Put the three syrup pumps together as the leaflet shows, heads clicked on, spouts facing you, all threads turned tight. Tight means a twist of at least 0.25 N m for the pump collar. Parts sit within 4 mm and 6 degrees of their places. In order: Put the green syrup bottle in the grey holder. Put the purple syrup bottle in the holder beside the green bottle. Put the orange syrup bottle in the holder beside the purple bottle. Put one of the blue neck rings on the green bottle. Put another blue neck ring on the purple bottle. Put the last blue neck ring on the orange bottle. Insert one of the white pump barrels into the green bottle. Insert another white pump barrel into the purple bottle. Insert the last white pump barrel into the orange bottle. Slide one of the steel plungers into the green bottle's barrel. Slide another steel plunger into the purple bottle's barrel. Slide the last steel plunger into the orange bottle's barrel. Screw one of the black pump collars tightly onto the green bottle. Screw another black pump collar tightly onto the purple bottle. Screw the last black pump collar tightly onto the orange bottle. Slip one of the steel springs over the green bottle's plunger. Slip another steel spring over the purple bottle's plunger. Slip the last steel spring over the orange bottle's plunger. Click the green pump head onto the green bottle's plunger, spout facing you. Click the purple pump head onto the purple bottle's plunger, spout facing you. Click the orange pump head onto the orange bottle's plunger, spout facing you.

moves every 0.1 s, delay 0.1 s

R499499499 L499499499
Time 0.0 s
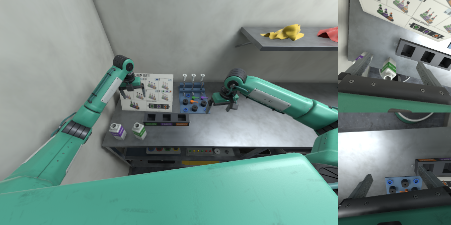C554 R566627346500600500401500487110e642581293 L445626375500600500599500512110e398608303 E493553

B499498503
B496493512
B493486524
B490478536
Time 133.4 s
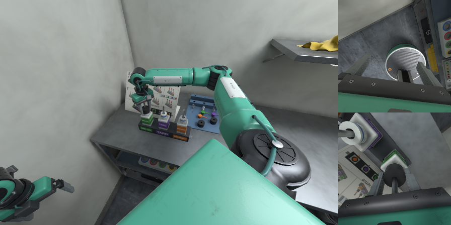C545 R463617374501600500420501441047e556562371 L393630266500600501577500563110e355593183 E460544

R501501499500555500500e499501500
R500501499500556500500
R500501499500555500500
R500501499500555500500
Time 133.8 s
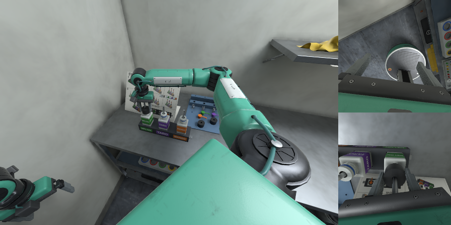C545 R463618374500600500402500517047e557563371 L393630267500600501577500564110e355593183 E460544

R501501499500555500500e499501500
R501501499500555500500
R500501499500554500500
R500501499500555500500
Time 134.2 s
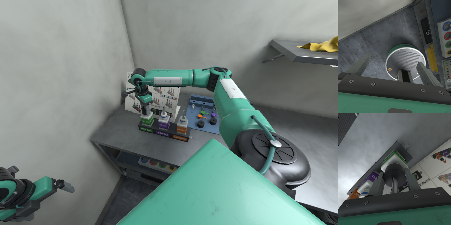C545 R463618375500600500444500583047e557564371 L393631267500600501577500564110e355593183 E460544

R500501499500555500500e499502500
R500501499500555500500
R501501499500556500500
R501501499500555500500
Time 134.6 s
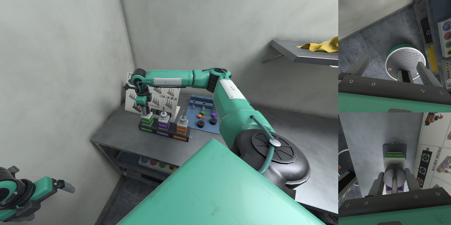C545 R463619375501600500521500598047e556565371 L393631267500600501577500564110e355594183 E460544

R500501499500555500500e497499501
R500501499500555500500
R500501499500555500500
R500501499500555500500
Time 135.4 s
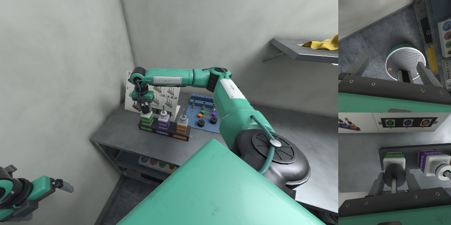C545 R463617375501600500597499474047e556564371 L393629267500600501577500563110e355593183 E460544

R500501499500553500500
R500501499500544500500e498499500
R500501499500532500510
R500500499500517500509
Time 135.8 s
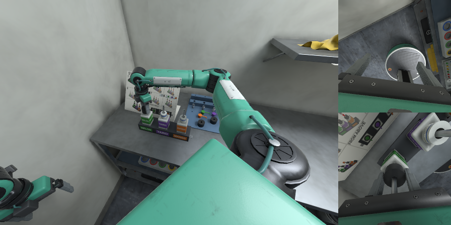C545 R463617375501600500554499416047e556565371 L393629267500600500577500564110e355593183 E460544

hold
hold
R501499499500497501500
R501499499500483501500
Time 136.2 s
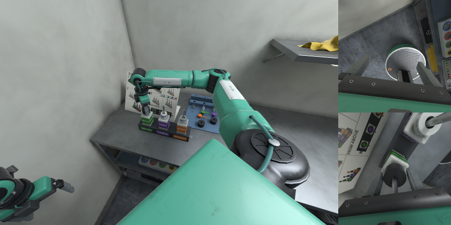C545 R463618374501600500540499409056e556566371 L393630266500600500577500564110e355593183 E460544

R501499499500466500500
R501499499500454500500
R500499499500447500500
R501499499500444500500
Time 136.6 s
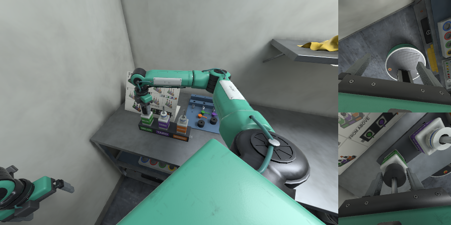C545 R463618374501600499575499434056e556566371 L393630266500600500577500564110e355593183 E460544

R501499499500443500500
R501499499500443501500e500497500
R500499499500443501500
R501499499501443500500
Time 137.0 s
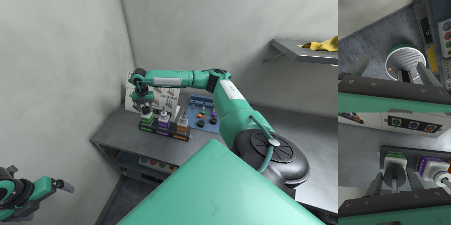C545 R463618374501600499599499510056e557565371 L393630266500600500577500564110e355593183 E460544

R501500499501444500500
R500499499500444500500
R501499500499443500500e497495501
R501499499500443500500
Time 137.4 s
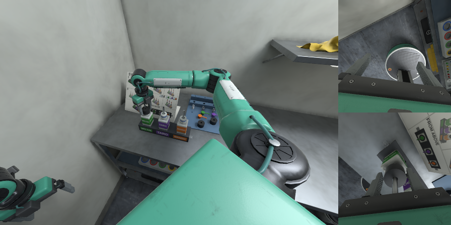C545 R463619374501600500559499580056e557565371 L393631266500600500577500564110e355593183 E460544

R501499499500443500500
R500499499500443500500
R501499499500443500500
R501499499500444500500
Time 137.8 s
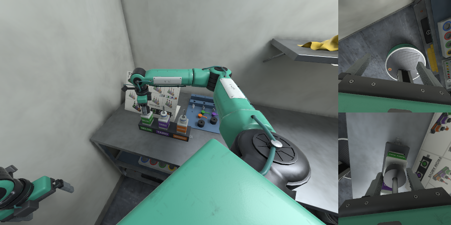C545 R463618374501600500480500598056e556563371 L393629266500600500577500563110e355593183 E460544

R501499499500444500500
R500499499499444500500e499498500
R501499499499443500500
R501499499500443500500
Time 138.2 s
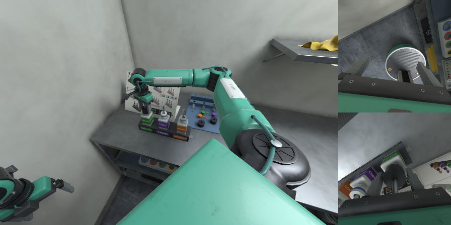C545 R463618374501600500415501552056e557563371 L393630266500600500577500564110e355593183 E460544

R501500499500443500500
R500499500500444500500
R500499500500444500500e497495501
R500499499500443500500
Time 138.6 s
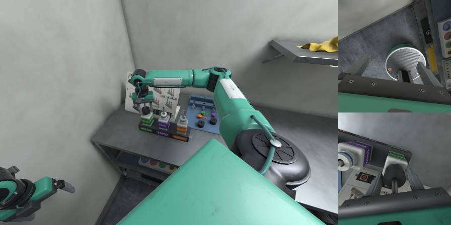C545 R463619374501600500404501471056e557564371 L393631266500600500577500564110e355594183 E460544

R501499499500445500500
R501498499500455500500
R501499499500467500500
R501499499500482500500
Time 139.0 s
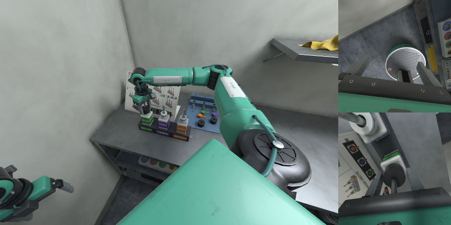C545 R463617374501600500451500413056e557561371 L393629266500600500577500563110e355593183 E460544

hold
hold
R501500499500500500486
hold
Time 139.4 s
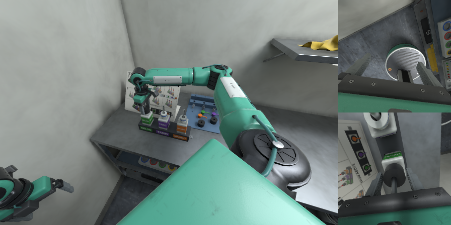C545 R463617374501600500466500406056e557561371 L393629266500600500577500564110e355593183 E460544

hold
hold
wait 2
R501499499500518500500
R501499499500536500500
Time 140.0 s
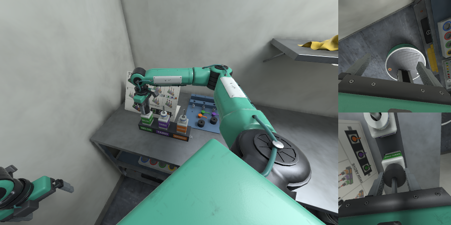C545 R463617374501600500463500407047e557561371 L393629266500600500577500564110e355593183 E460544

R500499499500548500500
R500500499500553500500e499500500
R500500499500556500500
R501500499500557500500
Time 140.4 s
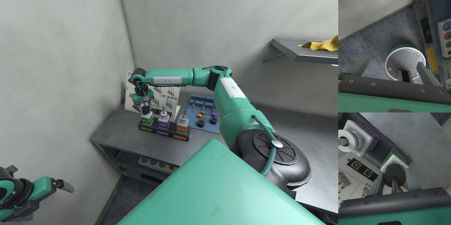C545 R463618374501600500411501454047e557563371 L393630266500600501577500564110e355594183 E460544

R501500499500557500500
R500500499500557500500
R500500499500557500500e499501500
R500500498500557500500
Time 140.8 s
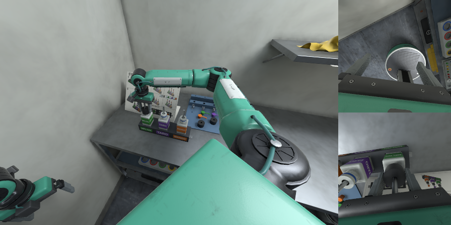C545 R463619375501600500406501535047e556564371 L393630266500600500577500564110e355593183 E460544

R500500498500557500500
R500500498500557500500
R500500499500557500500e499500501
R500500499500557501500 Le499503502
